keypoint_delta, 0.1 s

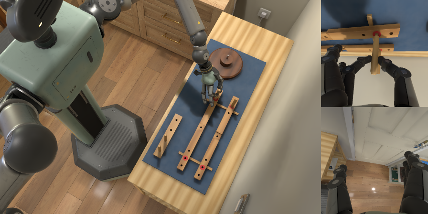R -271 962 -123, 58 66 -47, -33 -34 -88, 126, tips 0 -75 145, 23 74 147, 0 74 147, -23 74 147. L 267 1299 577, 44 80 -41, 65 3 76, 8, tips 0 15 144, 23 -78 145, 0 -11 146, -23 -77 145. Base. Camera 1417, -1 93 36, 100 1 0

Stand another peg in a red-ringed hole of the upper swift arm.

R500500500 L500506500494501494505501506t500482492i500500500m500528485r500499500 B500500500
